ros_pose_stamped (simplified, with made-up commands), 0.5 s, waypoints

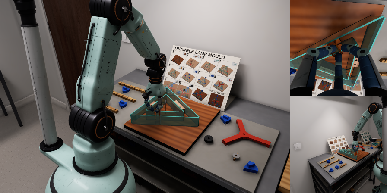R 359 7 113, -2 1 -100, 44 90 0, 14, tips 0 -15 146, 13 8 146, -13 7 146. Base. Camera -403 -551 756, 66 54 -52, 61 -79 -5
pose: {position: {x: 0.3587, y: 0.0069, z: 0.1129}, orientation: {x: -0.227, y: -0.974, z: -0.001, w: 0.011}}
gripper: {position: 0.0140}
thumb: {thumb_x: 0.0000, thumb_y: -0.0150, thumb_z: 0.1460}
index: {index_x: 0.0134, index_y: 0.0075, index_z: 0.1462}
middle: {middle_x: -0.0129, middle_y: 0.0072, middle_z: 0.1461}
base: {forward: 0.0000, left: 0.0000, turn_left: 0.000}

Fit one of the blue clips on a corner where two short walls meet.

pose: {position: {x: 0.3642, y: 0.0512, z: 0.1395}, orientation: {x: -0.274, y: -0.962, z: -0.001, w: 0.010}}
gripper: {position: 0.0257}
thumb: {thumb_x: 0.0000, thumb_y: -0.0210, thumb_z: 0.1460}
index: {index_x: 0.0184, index_y: 0.0105, index_z: 0.1462}
middle: {middle_x: -0.0179, middle_y: 0.0102, middle_z: 0.1461}
base: {forward: -0.0001, left: -0.0001, turn_left: 0.000}
